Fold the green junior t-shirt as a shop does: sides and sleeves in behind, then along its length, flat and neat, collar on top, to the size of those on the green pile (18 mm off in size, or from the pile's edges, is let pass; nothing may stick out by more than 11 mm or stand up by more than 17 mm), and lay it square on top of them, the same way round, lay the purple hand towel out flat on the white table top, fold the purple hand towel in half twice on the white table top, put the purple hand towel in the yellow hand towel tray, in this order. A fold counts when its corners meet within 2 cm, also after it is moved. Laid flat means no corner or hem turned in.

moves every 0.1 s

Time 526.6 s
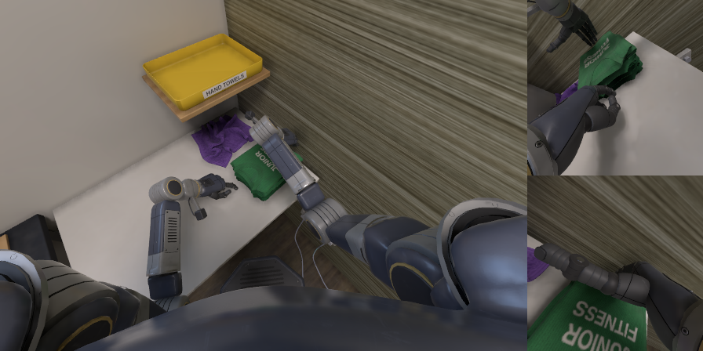C560 R516652374494600507575500566083t623507536i521605624m504606625r488607621l471603603e541620288 L459664325503600503427505432000t533422594i529390621m506460564r490462559l478462554e446629234 E494560

R497487489 L496483498499500501500
R495490485 L496484499499500501500
R495493484 L496485499499500501500
R495496485 L497485499499500501500
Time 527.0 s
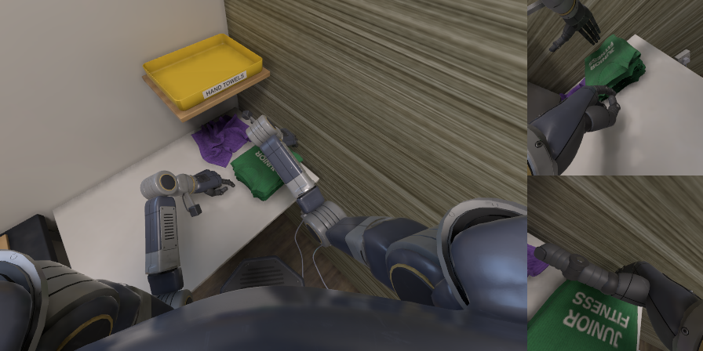C560 R515647368494600507575500566083t623507536i521605624m504606625r488607621l471603603e541621286 L457657325502600502427503432000t533422594i529390621m506460564r490462559l478462554e448629237 E494560

R495499487 L497486499499500501500
R495501487 L497487499
R496501488 L497489500499500501500
R496502488 L497490500
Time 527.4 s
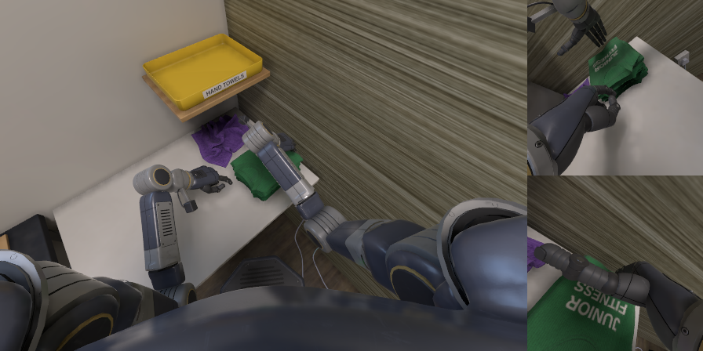C560 R512648363494600507575500566083t623507536i521605624m504606625r488607621l471603603e542623283 L456652325501600500427501432000t533422594i529390621m506460564r490462559l478462554e449630240 E494560

R496502489 L497490500
R497502491 L498492500
R498501495
hold
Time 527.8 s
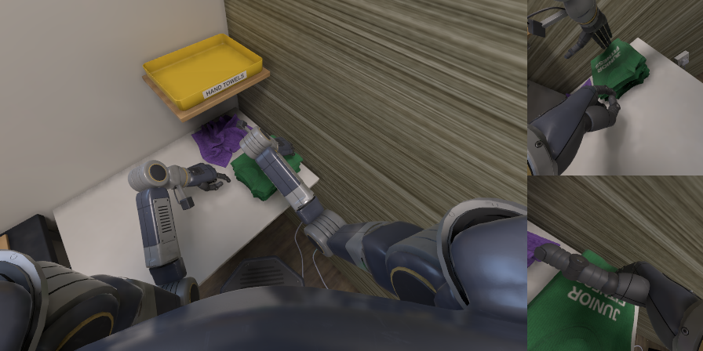C559 R511649359494600507575500566083t623507536i521605624m504606625r488607621l471603603e542624281 L455649326501600500427501432000t533422594i529390621m506460564r490462559l478462554e450630243 E494560

L500499499
hold
R501500499
R500502499
R500505499
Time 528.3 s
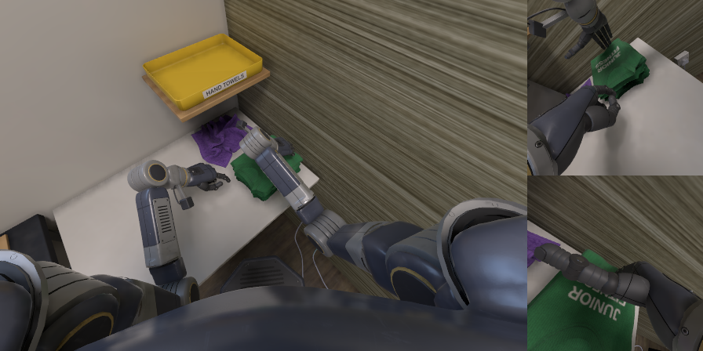C560 R511649360494600507575500566083t623507536i521605624m504606625r488607621l471603603e542624281 L455649325500600500427500432000t533422594i529390621m506460564r490462559l478462554e450630243 E494560

R500507498
R500507498
R500507499
R500508499
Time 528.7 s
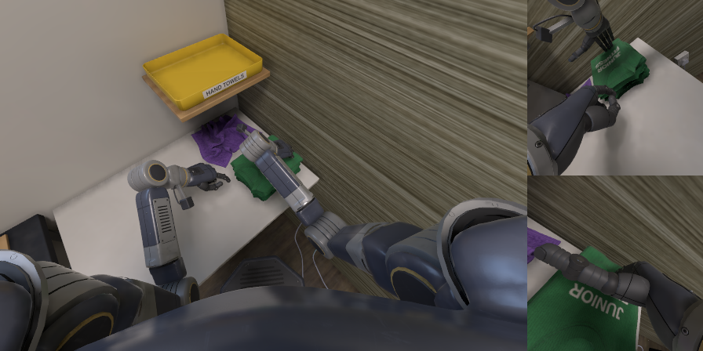C560 R511652359494600507575500566083t623507536i521605624m504606625r488607621l471603603e542624280 L455649325500600500427501432000t533422594i529390621m506460564r490462559l478462554e450630243 E494560

R500507499
R500505499
hold
R501501500
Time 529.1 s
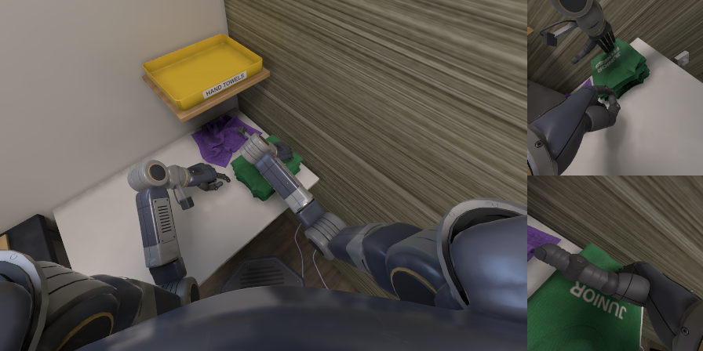C559 R510655359494600507575500566083t623507536i521605624m504607625r488607621l471603603e542624279 L455649325500600500427501432000t533422594i529390621m506460564r490462559l478462554e450630243 E494560

R502501501
R503501501
R503500501
R504500501
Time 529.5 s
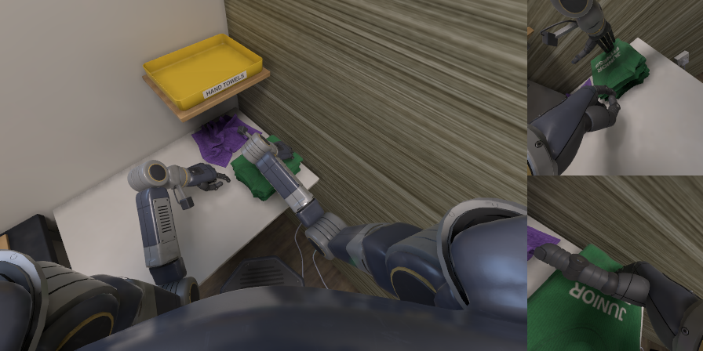C559 R511655360495600507575500566083t623507536i521605624m504606625r488607621l471603603e542624280 L455649326500600500427501432000t533422594i529390621m506460564r490462559l478462554e450630243 E494560

R503501501
R503500501
R502496501
R501493501
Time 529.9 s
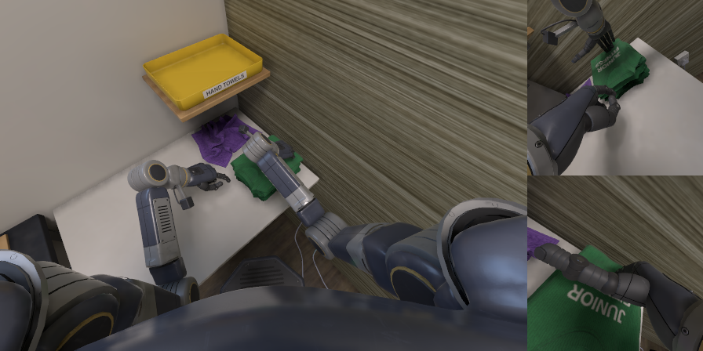C559 R512654361495600507575500566083t623507536i521605624m504605625r488607621l471603603e542624280 L455649326501600500427501432000t533422594i529390621m506460564r490462559l478462554e450630243 E494560

R500491501
R499490501
R496490503
R492491505
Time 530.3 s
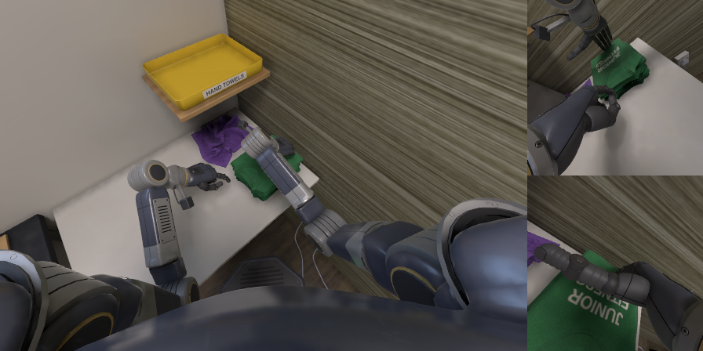C560 R511650362494600507575500566083t623507536i521605624m504606625r488607621l471603603e541623282 L455649325500600500427501432000t533422594i529390621m506460564r490462559l478462554e450630243 E494560

R488493507
R486495508
R486499509
R486502509
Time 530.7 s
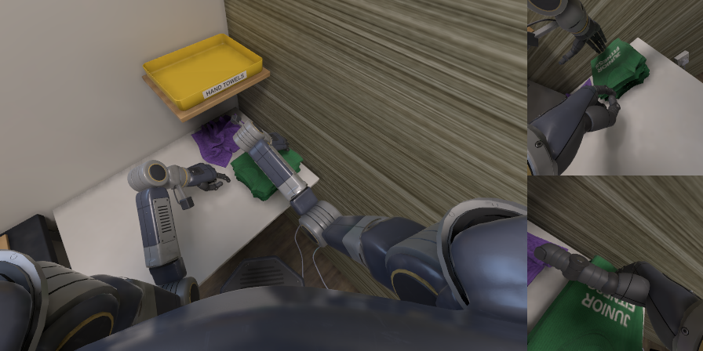C560 R505649366494600506575500566083t623507536i521605624m504606625r488607621l471603603e538620287 L455649325500600500427500432000t533422594i529390621m506460564r490462559l478462554e450630243 E494560

R488504507
R492505505
R495507503
R498508501
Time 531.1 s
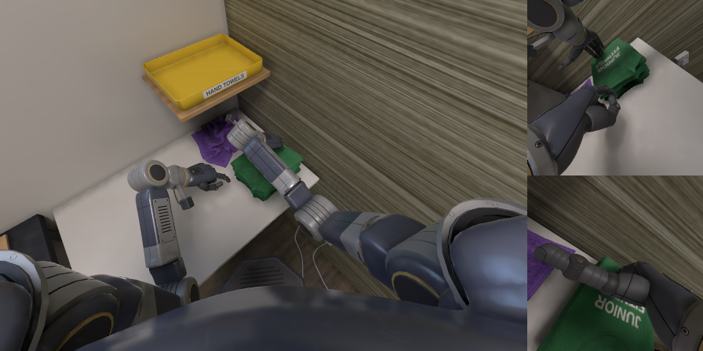C560 R501651368494600507575500566083t623507536i521605624m504606625r488607621l471603603e535618289 L455649325500600500427501432000t533422594i529390621m506460564r490462559l478462554e450630243 E494560

R500509499
R501509499
R502505500
hold
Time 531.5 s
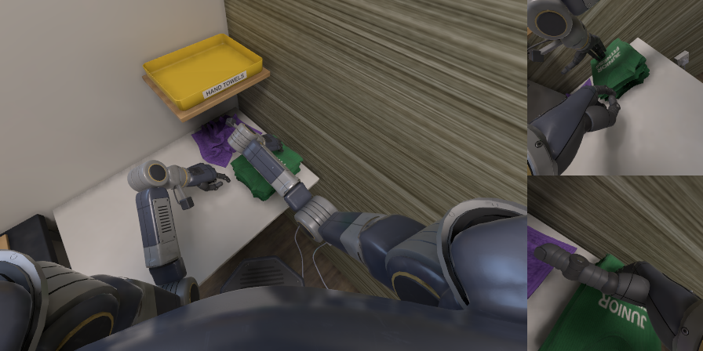C560 R501655369494600507575500566083t623507536i521605624m504606625r488607621l471603603e535619289 L455649325500600500427501432000t533422594i529390621m506460564r490462559l478462554e450630243 E494560

R503500501
R503500502
R503500502
R503500501
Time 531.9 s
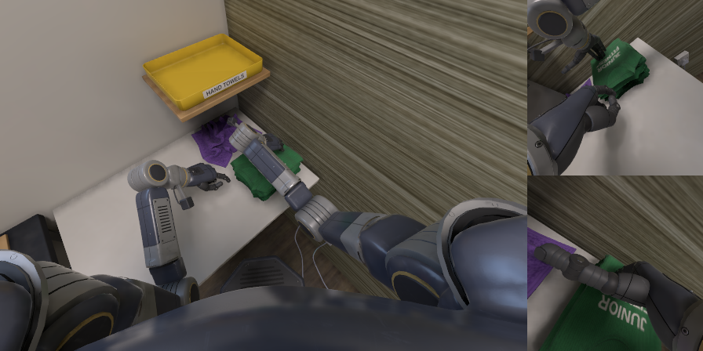C559 R502655370494600507575500566083t623507536i521605624m504606625r488607621l471603603e536618289 L455649325501600500427501432000t533422594i529390621m506460564r490462559l478462554e450630243 E494560

R503500501
R503499501
R502496500
R502492499
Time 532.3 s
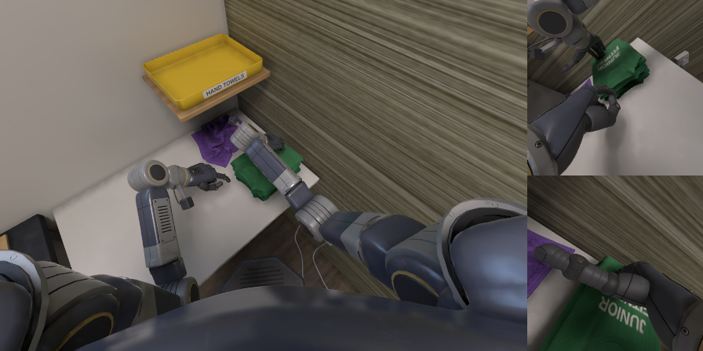C560 R503654370494600507575500566083t623507536i521605624m504606625r488607621l471603603e536618289 L455649325501600500427501432000t533422594i529390621m506460564r490462559l478462554e450630243 E494560

R502489499
R502487499
R503487497501500501500e505500502
R505487495502500502500
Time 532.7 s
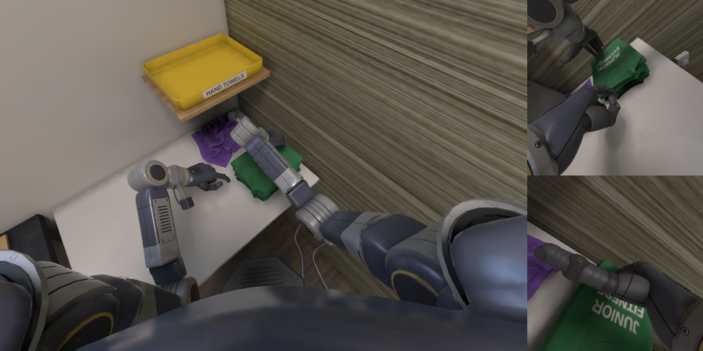C560 R504649370494600507575500566083t623507536i521605624m504606625r488607621l471603603e537618290 L455649325501600500427501432000t533422594i529390621m506460564r490462559l478462554e450630243 E494560

R507488493502500502500
R507489493502500501500
R507492492501500501500
R506493493501500501500
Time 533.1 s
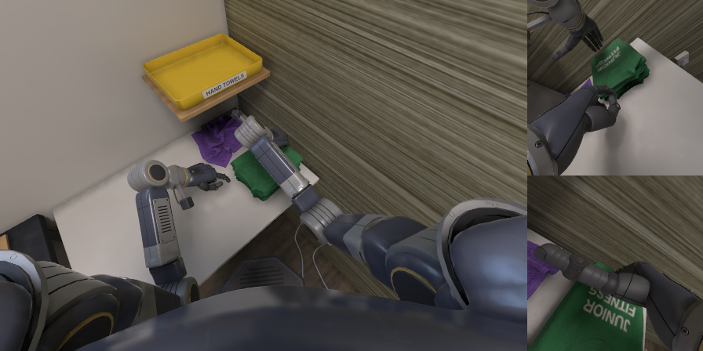C560 R506645367491599510575500566083t623507536i521605624m504606625r488607621l471603603e539620287 L455649325500600500427501432000t533422594i529390621m506460564r490462559l478462554e450630243 E494560

R504496496
hold
hold
R502498498500500501500t497494516i500496501m500496500r500495500l501498501
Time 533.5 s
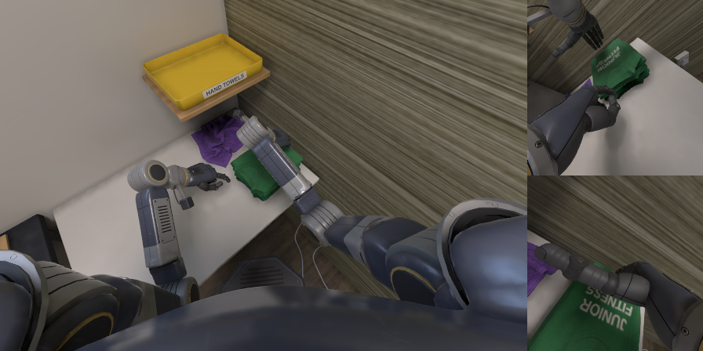C560 R507644366491599510575500566083t623507536i521605625m504606625r488606621l471603603e540621287 L455649325500600500427500432000t533422594i529390621m506460564r490462559l478462554e450630243 E494560

R504497497501500502500t480485547i500488501m500488500r500487500l501492504
R505496496501500502500t455484568i500489501m500488500r500487500l501492504
R506495496500500503500t426492567i500492499m500488500r500488500l501492504
R506495495500500503500t411507544i500492499m500488500r500488500l501492503
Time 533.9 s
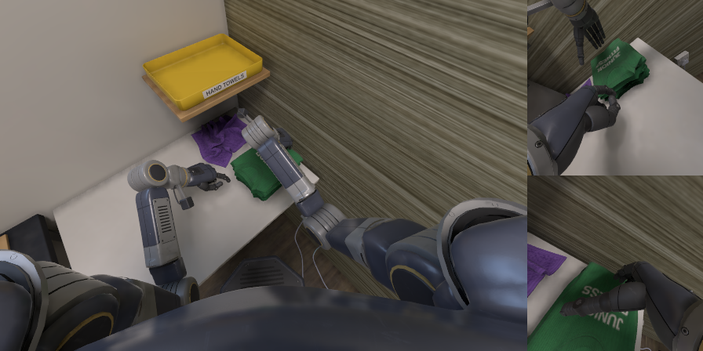C560 R509642365487598511575503566087t565489614i521591626m504591625r488591621l472593608e541622285 L455649325500600500427501432000t533422594i529390621m506460564r490462559l478462554e450630243 E494560

R507495495501500503500i500491500m500488500r500488500l501492502
R507494495501501504500t466510505i500489500m500488500r500488500l501492501
R508494495501501504500t490511500i500489500m500488500r500488500l501488500
R508494495501500504500t498511500i500489500m500488500r500490500l500489500
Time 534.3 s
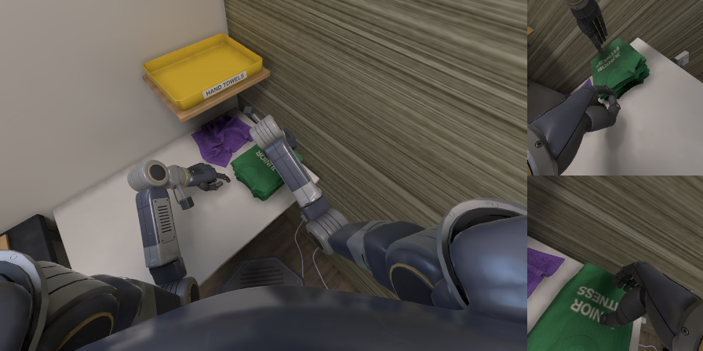C560 R512640363481597513576506565058t515504625i521578626m504576626r488575621l472579609e543623282 L455649325500600500427501432000t533422594i529390621m506460564r490462559l478462554e450630243 E494560

R508494495501500504500t500510500i500495500m500495500r500495500l500491500
R508494495500500504500t500510500i500494500m500496500r500497500
R508494495500500504500t500511500
R507494494501500503500t500511500
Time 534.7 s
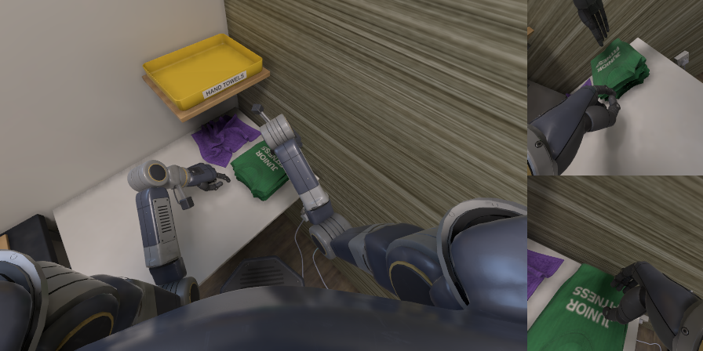C560 R515637361475596513575510565038t515517625i521571626m504570626r488571621l472573609e545625280 L455649325500600500427500432000t533422594i529390621m506460564r490462559l478462554e450630243 E494560

R507495495501500503500t500505499i500496499m500498499
R506495496501500503500t501517496i500490497m500495498
R506495496500501503500t500504500i500498500m500499500
R505496496500501503500t501512498i500496500m500498500
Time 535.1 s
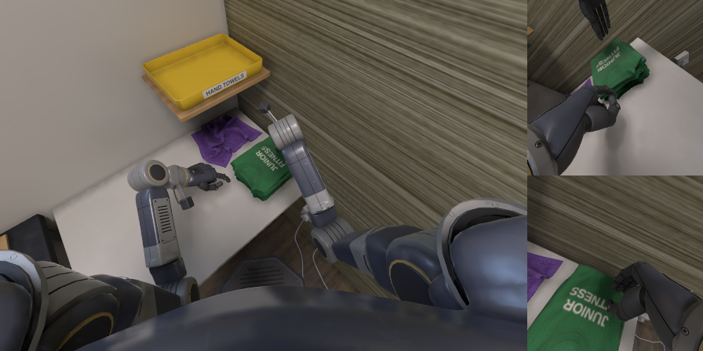C559 R518635360471595514575513565023t516528623i521565624m504567625r488571621l472573609e546625277 L455649325500600500427500432000t533422594i529390621m506460564r490462559l478462554e450630243 E494560

R504497497t499495502i500506502m500503501
R502498498500500501500
Rt499493501
Ri500502500
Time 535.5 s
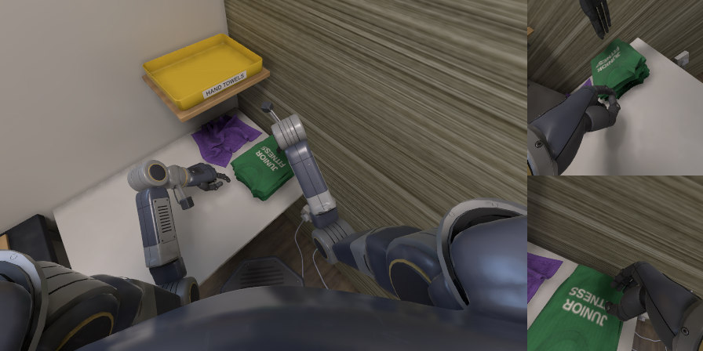C559 R518635359470594514575514565030t515524624i521570626m504570625r488571621l472573609e546626277 L455649325500600500427500432000t533422594i529390621m506460564r490462559l478462554e450630243 E494560

hold
hold
Lt500506508i499500501m500501504r500500501
Lt497527524i496501502m500500524r500504511l501503505
Lt490564532i494503503m499474553r499493542l502503526
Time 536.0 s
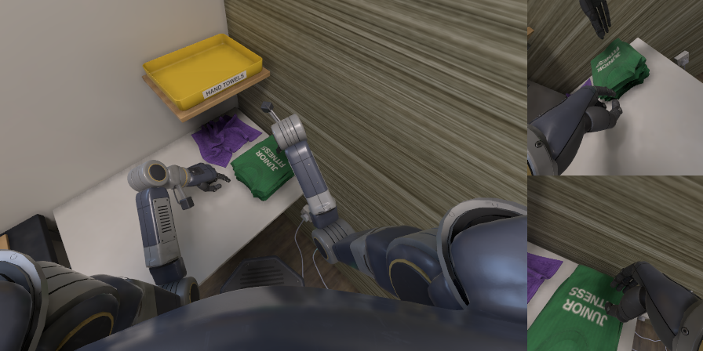C559 R518635360470594514575514565031t515524624i521570626m504570625r488571621l472573609e546626277 L455649325500600500427500432000t532437610i527390622m506462579r490465566l478464558e450630243 E494560

Lt487575522i493504502m498441555r497458561l498480550
Lt486561506m499442535r496431548l493440545
Lt490536495m500462509r496441521l492436523
Lt495516496m500481499r501466501l497456498
